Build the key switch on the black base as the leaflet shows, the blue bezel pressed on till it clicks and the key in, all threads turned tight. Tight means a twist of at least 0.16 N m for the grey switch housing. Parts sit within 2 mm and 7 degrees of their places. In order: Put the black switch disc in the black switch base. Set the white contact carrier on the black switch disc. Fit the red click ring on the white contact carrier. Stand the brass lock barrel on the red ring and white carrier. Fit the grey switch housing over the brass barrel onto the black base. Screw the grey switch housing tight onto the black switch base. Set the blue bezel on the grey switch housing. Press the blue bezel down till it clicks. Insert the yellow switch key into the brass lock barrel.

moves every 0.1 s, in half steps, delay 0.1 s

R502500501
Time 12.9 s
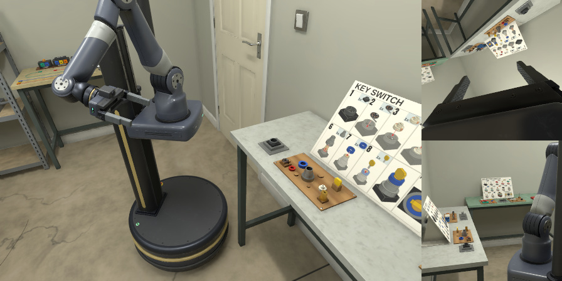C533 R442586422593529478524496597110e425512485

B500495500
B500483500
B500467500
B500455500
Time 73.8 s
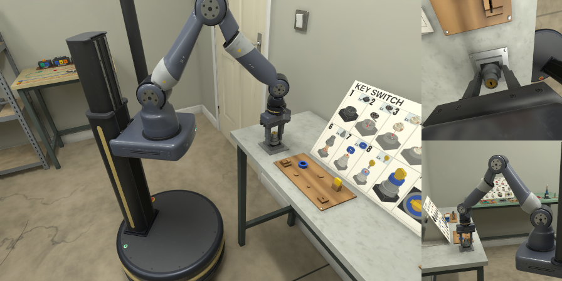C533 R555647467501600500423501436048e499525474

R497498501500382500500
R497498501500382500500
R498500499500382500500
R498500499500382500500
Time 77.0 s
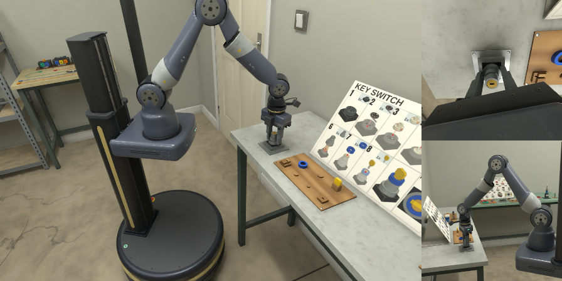C533 R555647467501600500539500408040e499525474

R496500500500618500500
R496500500500618500500
R496500500500616500500
R496500500500618500500
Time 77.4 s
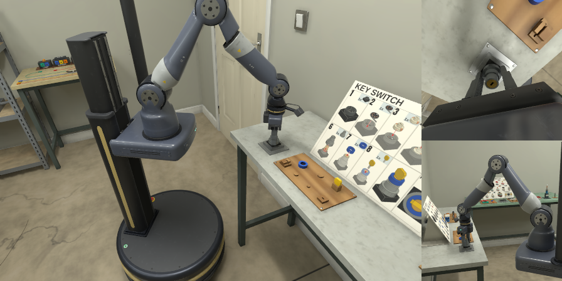C533 R555647467502600500452500412040e499525474

R496500500500618500500
R496500500500618500500
R496500500502618501500
R497500501502620501500
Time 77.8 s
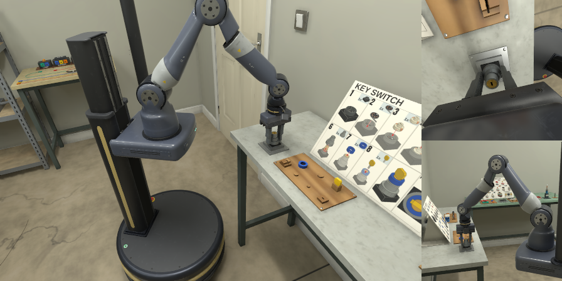C533 R555647467501600500402501481040e499525474

R497500501500620500500
R497500501500618500500
R498500499500618500500
R498498499500618500500
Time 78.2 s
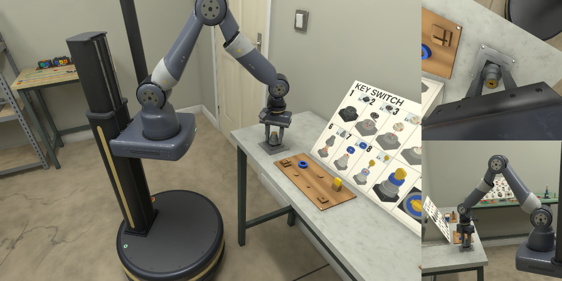C533 R555647467501600500424501565040e499525474

R498498499500618500500
R498500499500604500500
R498500499500518500500
R498498499500430500510
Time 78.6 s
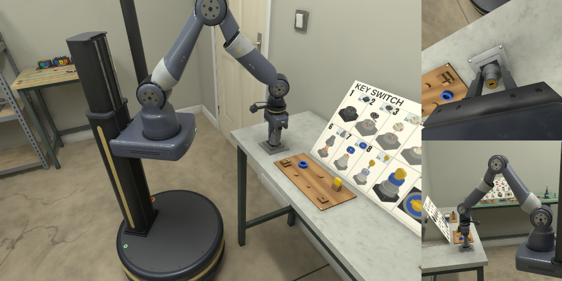C533 R555647467501600500472501596040e499525474

R498498499500390500509
R498500499500382500500
R498500499500382500500
R499498502500382500500
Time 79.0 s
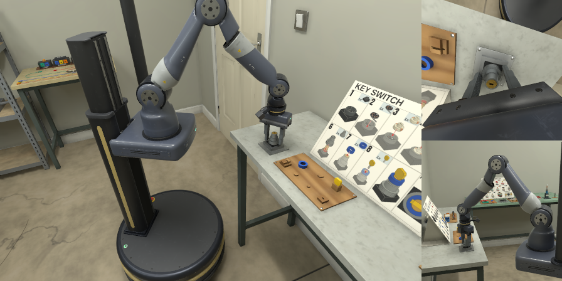C533 R555648467501600499409501541049e499525474

R499498502500384500500
R498498499500384500500
R498498499500382500500
R498498499500382500500
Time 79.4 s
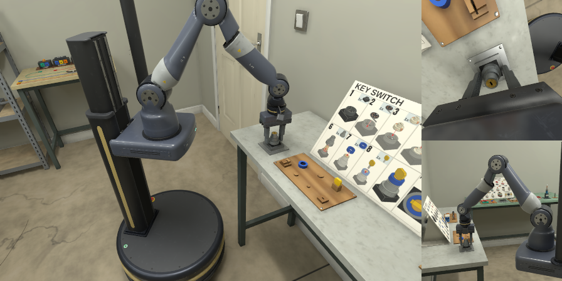C533 R555647467501600499410501456049e499525474

R498500499500380500500
R498500499500382500500
R498498499500384500500
R498498499500382500500
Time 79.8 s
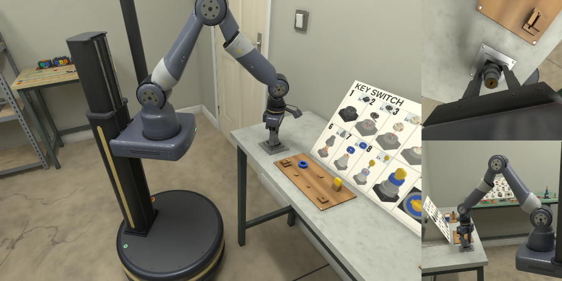C533 R555647467501600500479500402049e499525474

R498498499499382502500
R497500501499384502500
R499500502500384500500
R498498499500380500500
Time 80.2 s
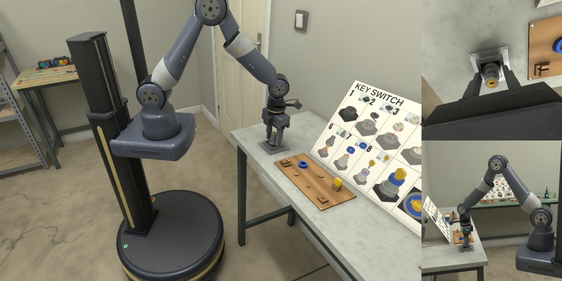C533 R555648467501600500562499422049e499525474

R498498499500382500500
R498498499500384500500
R498500499500382500500
R498500499500380500500
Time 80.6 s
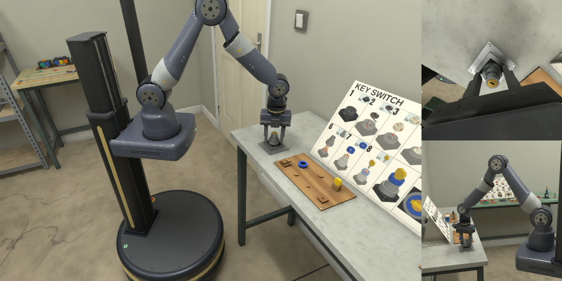C533 R555647467501600500600499499049e499525474

R500498500500380500500
R500498500500382500495
R498498499500382500500
R498500499500392500500
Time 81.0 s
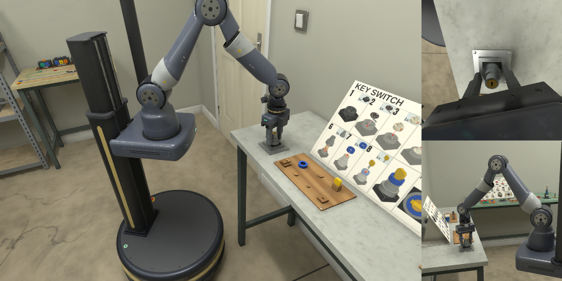C533 R555647467501600499563500578044e499525474

R498500499500432500500
R497498501500474500500
hold
hold
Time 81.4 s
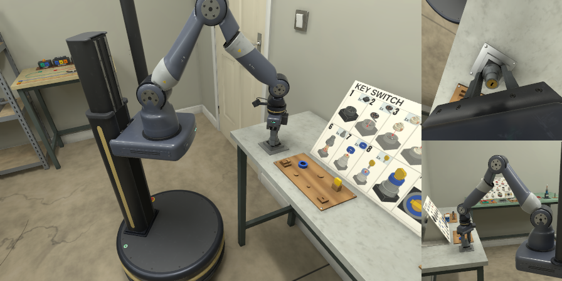C533 R555647467501600499536500593044e499525474

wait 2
R498500499501550498490
R498500499501600498500
R499500497500618500500
R499500497500618500500
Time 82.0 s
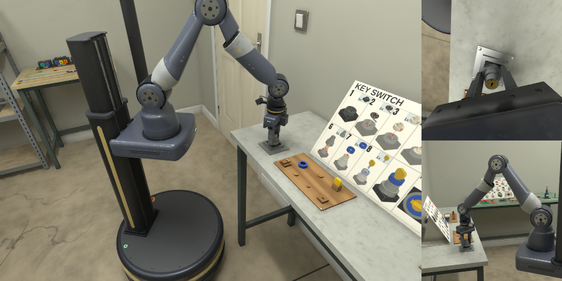C533 R555647467501600500575499566040e499525474

R499500497500618500500
R499500497500620500500
R497500498500618500500
R497500498500618500500
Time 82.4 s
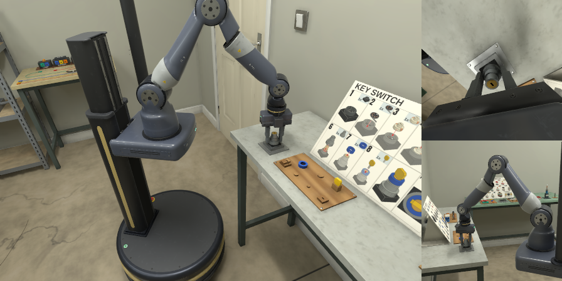C533 R555647467501600500599499483040e499525474

R497500498500618500500
R497500498500620500500
R497500498500618500500
R497500498500618500500
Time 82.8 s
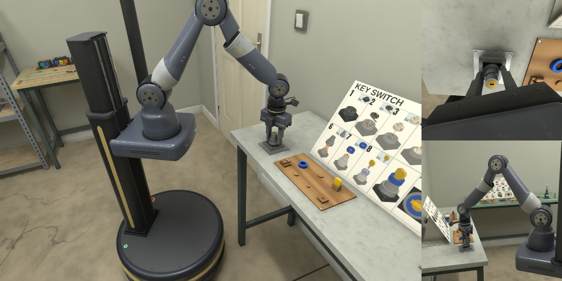C533 R555647467501600500548499413040e499525474

R497500498500618500500
R496500500500616500500
R496500500500616500500
R496500500500618500500
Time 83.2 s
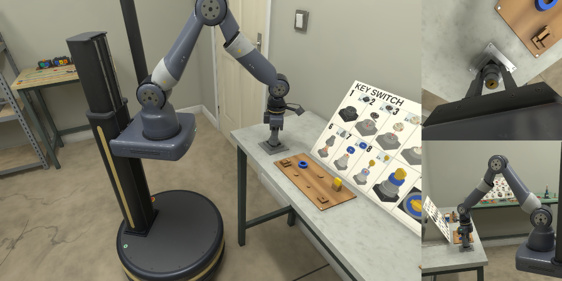C533 R555648467502600500463500407040e499525474

R496500500502618501500
R496500500502618501500
R496500500500618500500
R497500501500616500500
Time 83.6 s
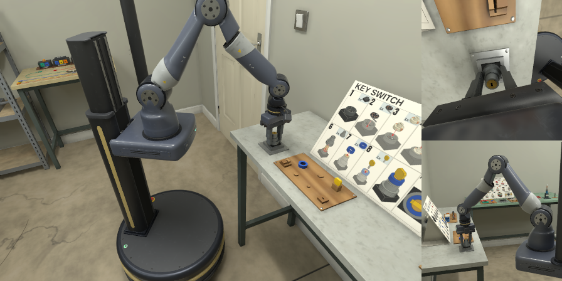C533 R555648467501600500405501470040e499525474

R497500501500620500500
R497500501500620500500
R498498499500618500500
R498498499500616500500
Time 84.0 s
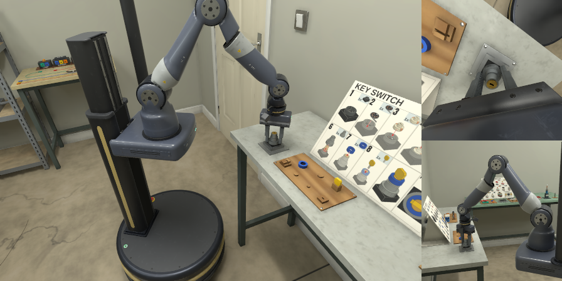C533 R555648467501600500418501557040e499525474

R498500499500616500500
R498498499500602500500
R498498499500524500500
R498498499500436500510
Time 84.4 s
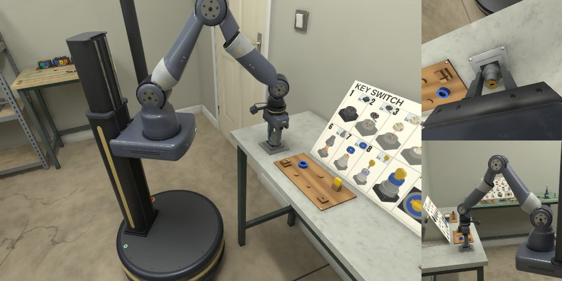C533 R555648467501600500478500597040e499525474

R500498500500398500509
R500500500500392500500
R498500499500392500500
R498498499500388500500
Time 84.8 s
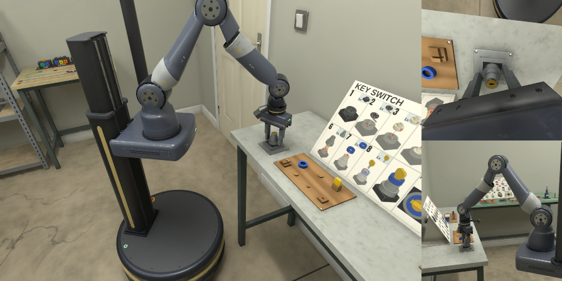C533 R555648467501600500418501557049e499525474

R498498499500392500500
R498498499500390500500
R497500501500390500500
R497500501500390500500
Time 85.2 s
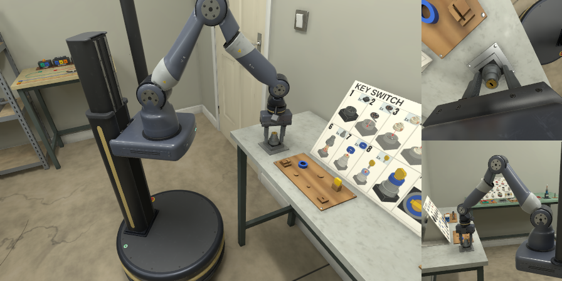C533 R555648467501600499402501478049e499525474

R498498499500390500500
R498498499500392500500
R498498499500390500500
R500500500500390500500
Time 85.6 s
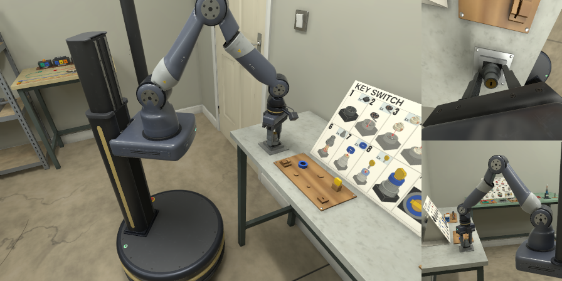C533 R555648467501600499442500419049e499525474

R500500500500390500500
R498498499500392500500
R498498499500390500500
R497498501500392500500
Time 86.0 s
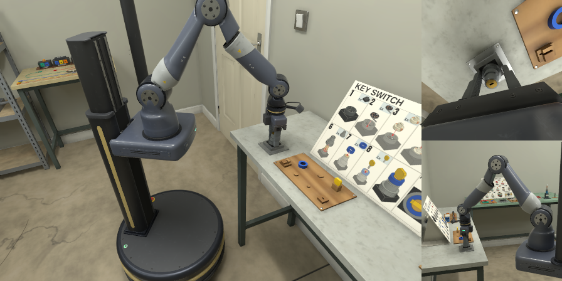C533 R555648467501600500531499405049e499525474

R497500501500392500500
R498498499500392500500
R498498499500390500500
R498498499498392499500
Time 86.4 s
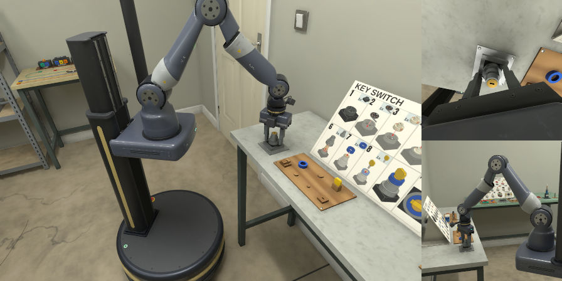C533 R555648467501600500591499458049e499525474

R498500499498390499500
R498500499500390500495
R498498499500390500500
R498498499500398500500
